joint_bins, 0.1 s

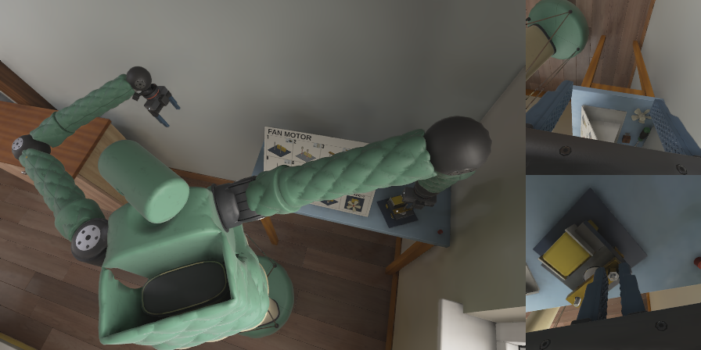R joints 27 129 -105 113 131 -20 158, 23 -856 93, 0 0 -100, -49 -87 0, 14. L joints 92 36 -80 117 104 -90 -43, 622 8 383, -12 -17 -98, 82 -58 0, 90. Torso joints 904. Base. Camera -312 -313 1296, 49 1 -87, -24 -96 -15

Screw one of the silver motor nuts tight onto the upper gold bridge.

136 129 126 128 114 123 102 33 128 128 128 128 128 128 128 208 128 128 128 128
